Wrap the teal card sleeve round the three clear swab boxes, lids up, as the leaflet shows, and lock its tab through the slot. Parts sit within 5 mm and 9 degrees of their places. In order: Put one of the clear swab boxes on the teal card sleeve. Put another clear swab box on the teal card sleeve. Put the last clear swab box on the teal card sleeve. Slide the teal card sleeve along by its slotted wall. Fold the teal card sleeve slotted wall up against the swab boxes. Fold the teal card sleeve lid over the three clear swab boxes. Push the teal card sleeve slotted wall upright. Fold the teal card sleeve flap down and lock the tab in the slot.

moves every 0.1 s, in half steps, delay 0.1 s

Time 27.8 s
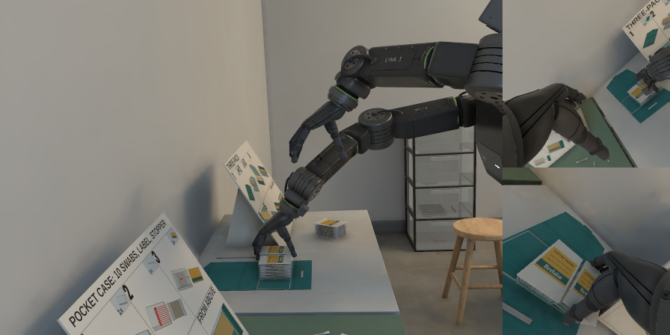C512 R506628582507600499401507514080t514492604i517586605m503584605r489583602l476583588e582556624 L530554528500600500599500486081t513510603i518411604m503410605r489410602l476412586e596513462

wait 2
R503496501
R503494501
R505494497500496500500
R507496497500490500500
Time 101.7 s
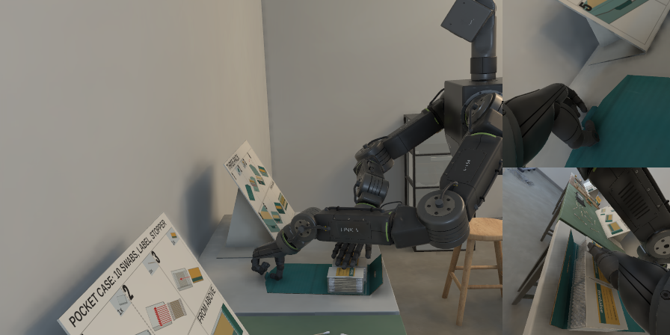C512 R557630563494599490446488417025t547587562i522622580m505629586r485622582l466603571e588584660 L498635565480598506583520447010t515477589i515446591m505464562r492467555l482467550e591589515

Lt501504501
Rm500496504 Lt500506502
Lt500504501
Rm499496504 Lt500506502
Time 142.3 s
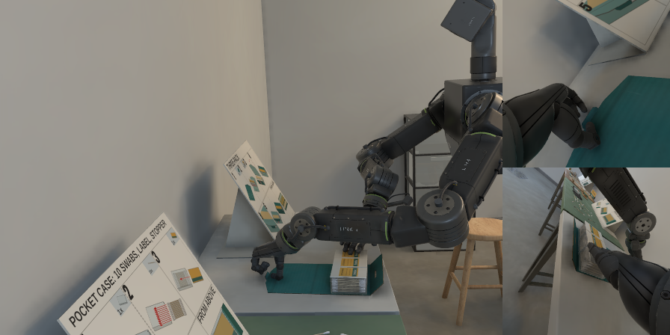C512 R566630584493599491440488421026t547587562i522622580m504629585r485621582l466603571e593588681 L498635565480598506583520447012t515480589i515446591m505464562r492467555l482467550e591589516

hold
Rm501494506
hold
hold
Rm501493507
hold
hold
hold
hold
hold
hold
Rm500493507
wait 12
Rm501493508
hold
hold
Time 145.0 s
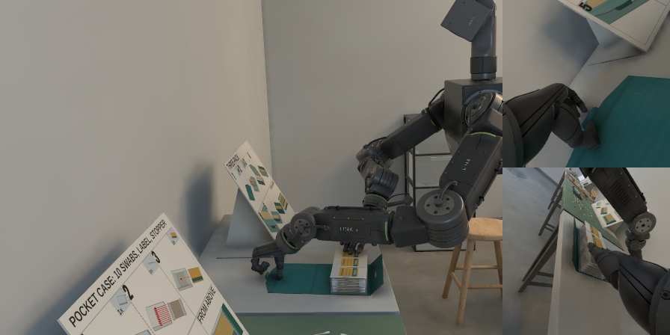C512 R566630584493599491440488421026t547587562i522622580m504629586r485621582l466603571e593588681 L498635565480598506583520447012t515480589i515446591m505464562r492467555l482467550e591589516

Rm501492508
Rm501491508
hold
Rm501493507
hold
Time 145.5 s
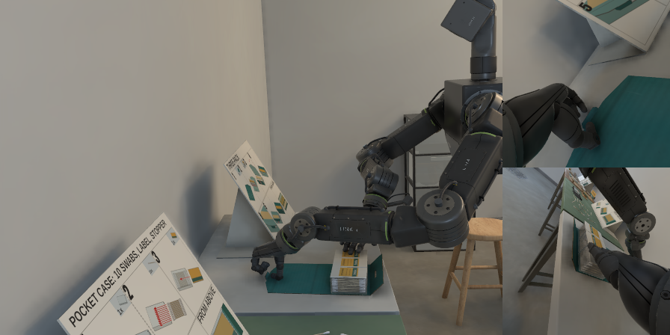C512 R566630584493599491440488421025t547587562i522622580m504629586r485621582l466603571e593588681 L498635565480598506583520447012t515480589i515446591m505464562r492467555l482467550e591589516

hold
hold
hold
hold
hold
hold
Rm500493507
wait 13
Rm501493507
hold
hold
hold
hold
hold
hold
R503506501 L504506498499500498500
R504510503 L505504497498500496500t501504501
R504514503 L505502497498500496500
R504516503 L508500498498500496500
R504514503m500492509 L511500499
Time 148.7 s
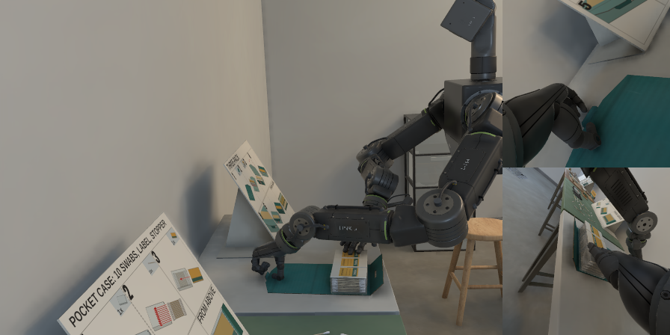C512 R566631584492599490440488421026t547587562i522622580m504630583r485622581l466603571e593589682 L498635564483598505583517447014t515481589i515446591m505464562r492467555l482467550e591588516

Rr500499500 L513500498500500500500
Rm501490511r500499501 L513500498502500504500
L513500498503500505500t500502500
Ri500499501m501488512 L513500498501500502500
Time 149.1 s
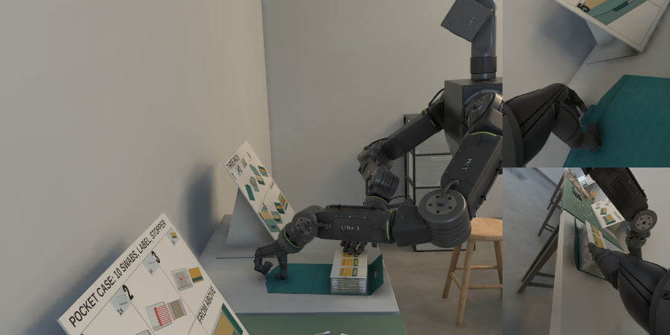C512 R566632584492599490440487421027t547587562i522622579m504631583r485623580l466603571e594589682 L500635564482598505583518447015t516483589i515446592m505464562r492467555l482467550e592588514

Rr501498502 L513500498499500498500
Rm501488512r501498503 L510502497
R503508501504500496500m501487513 Lt501501501
Ri500499501
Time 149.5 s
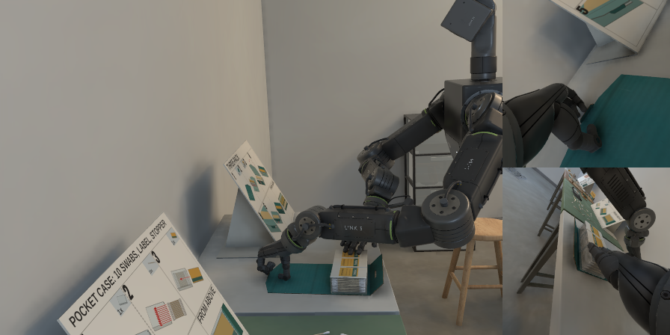C512 R566632584491599490440486421026t547587562i522622580m504631583r485623581l466603571e594589682 L502635564483598505583517447016t515483589i515446592m505464562r492467555l482467550e593588513

Ri500498502m501487513r500497502
Ri500499501m501486514r500497503
R504510503i500499501r500498502 Lt500501500
Rm501486514
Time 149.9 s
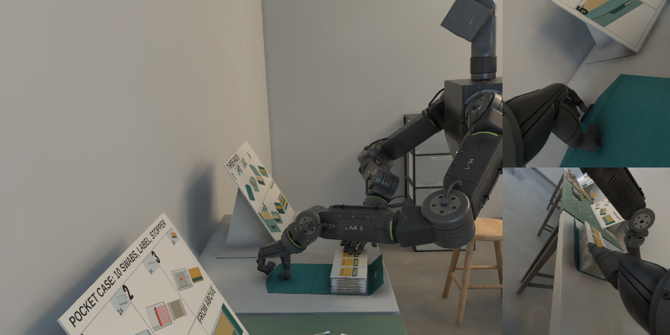C512 R566631584491599489440486421025t547587562i522621581m504630584r485622582l466603571e594589682 L502635563483598505583517447016t516483589i515446592m505464562r492467555l482467550e593588513

Li500502500
hold
Rm501486513 Lt499501501
Ri500499501
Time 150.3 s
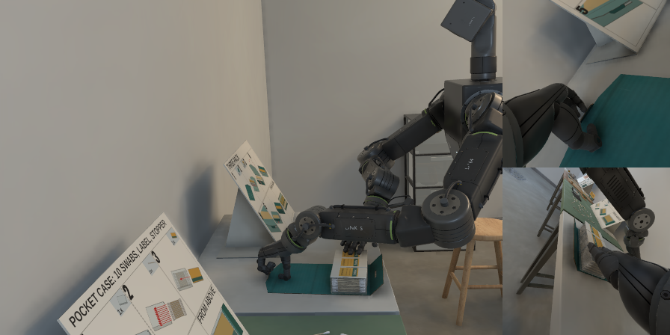C512 R567631584491599489440486421025t547587562i522621581m503630584r485622582l466603571e594589682 L502635564483598505583517447016t516483589i515446592m505464562r492467555l482467550e593588513

hold
Ri501499502m501484514 L503502501
L506502499499500498500
Rm501484515 L509502500496500496500t499501500
Rm501484515r501498502 L509504500494500492500t499501500
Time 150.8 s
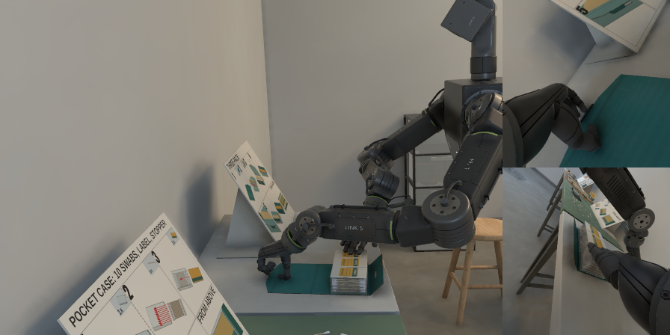C512 R566631584491599489440486421025t547587562i523621581m503630584r485622582l466603571e594589682 L502635563483598504583516447016t515483590i514446592m505464562r492467555l482467550e593588513

Ri500499501 L507504501492500488500i500502499
Rm501483515 L504504500491498487500
L504504500491498487500
Ri500500499 L503504501491498487500
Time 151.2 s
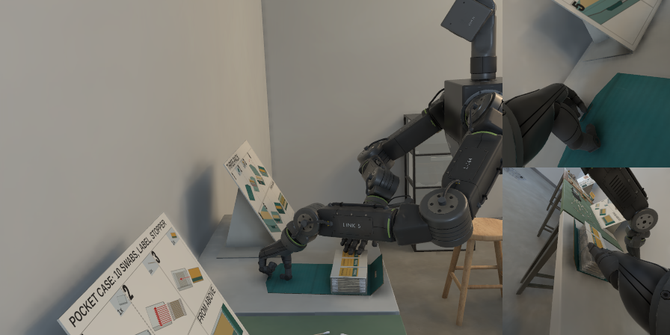C512 R566631584491599489440486421025t547587562i523621582m503630585r485621582l466603571e594589682 L503636563490599500584509447015t514483589i515447591m505464562r492467555l482467550e591587514

hold
Ri500499500m501483515 L503504501496500493500t500494501
R502510504i500500501 L501500502t500492501
Re490490494 L501492502498500496500
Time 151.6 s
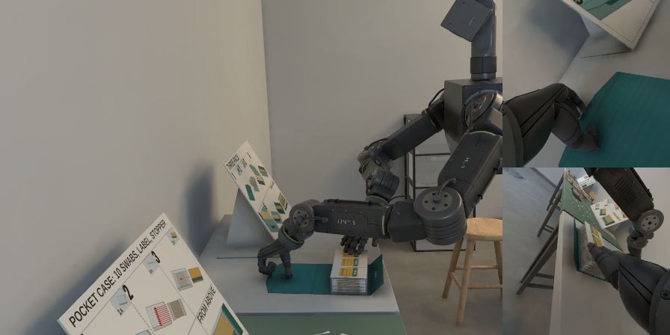C512 R566631584491599489440486421025t547587562i523620581m503629585r485621582l466603571e594589682 L503636563495600497585503447013t514481590i515446591m505464562r492467555l482467550e589587515

R501508502m501482516r500499501 L494478505496500497500
Ri500500499 L483462511i500501501
R504506503i500499500r500499501 L473454518501500502500i500500501
L471456523505496506500t500499500i500499500
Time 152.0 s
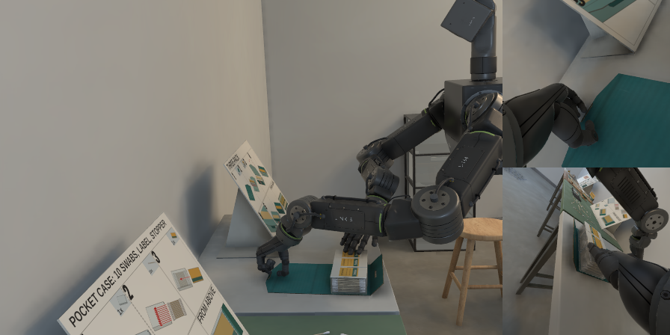C512 R566631584491599489440486421024t547587562i523620582m504629586r485621583l466603571e593588682 L502632564496600496585501447008t514476591i515447592m505464562r492467555l482467550e587585517

R504508503r500501500 L469460531512492514500
Ri500501498m501483514r500501499 L466458539517488521500
Ri500502497 L462456544520486526500e491506518
Ri500502497r500501498 L458454546521486528500
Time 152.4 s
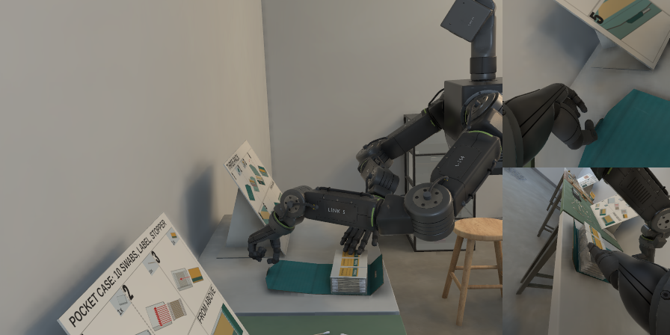C512 R566631584491599489440486421023t547587562i522619583m503628587r485621583l466603571e593588682 L496625569489599502587511452007t514475591i515446592m505464562r492467555l482467550e585586520

Rm502484513r500501499 L462458544519488524500
Ri500502496r500502498 L469464536515490521500
Ri500502496m502485513r500500499 L479476526512492514500
Ri500502496r500500499
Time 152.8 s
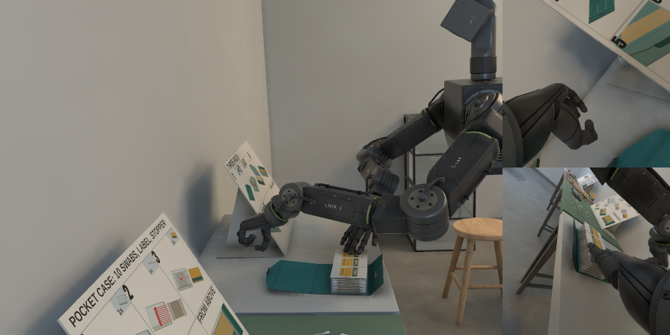C512 R566631584491599489440486421024t547587562i522619583m504628586r485621583l466603571e593588682 L489619576476596510587527459007t514475591i515446592m505464562r492467555l482467550e584587523

Ri500502495r500501499
Rr500501499
Ri500500499m501485514
Ri500499502
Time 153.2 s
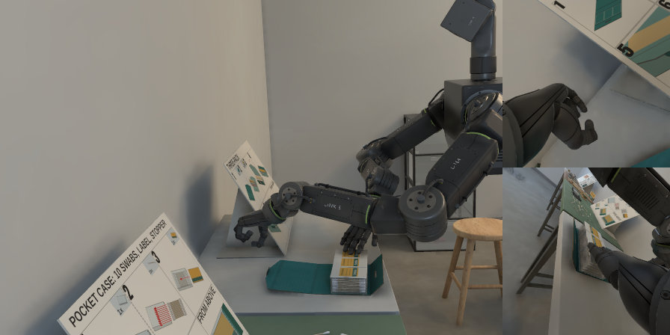C512 R566631584491599489440486421025t547587562i522621579m504629586r485622582l466603571e593588682 L488618577473596512587529461007t514475591i515446592m505464562r492467555l482467550e584588524

Ri500500502
Ri500499501m501485513
hold
hold
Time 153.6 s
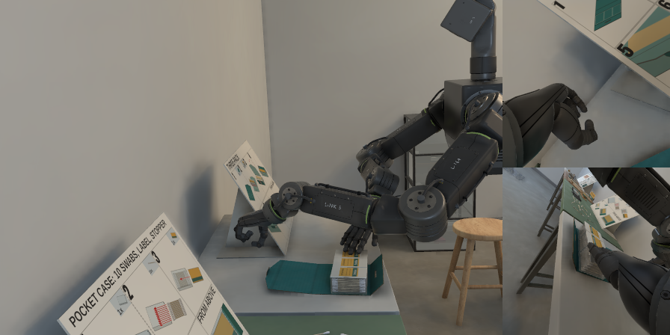C512 R566631584491599489440486421024t547587562i522620581m504629586r485622582l466603571e593588682 L488618577473596512587529461007t514475591i515446592m505464562r492467555l482467550e584588524

Lt500501502i499497502m500500501
Lt500511509i499486506m499497511r500500505l500500501
Ri500500501 Lt500530512i499466506m498477529r499492525l501500512
Lt499547501i503453497m498445531r496462540l497482534
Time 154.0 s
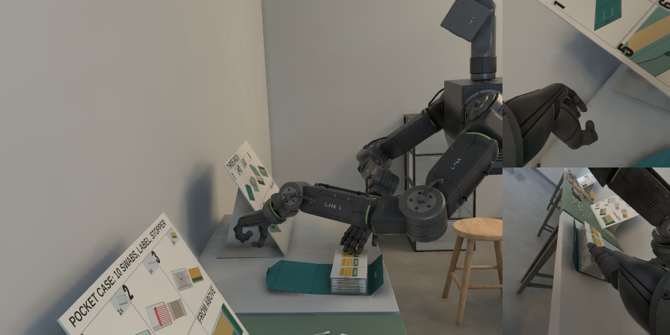C512 R566631584491599489440486421024t547587562i522620581m504629586r485622582l466603571e593588682 L488618577473596512587529461019t514481597i514437596m505462570r492467559l482468551e584588524

Ri500501500 Lt498544490i503466495m499433516r498429527l492448533
Lt498527487i504481493m500452500r499437509l491429505
Lt499511491i502490495r500463494l493448487
Ri500499500 Lt500503496m500491496r501486493l500479486
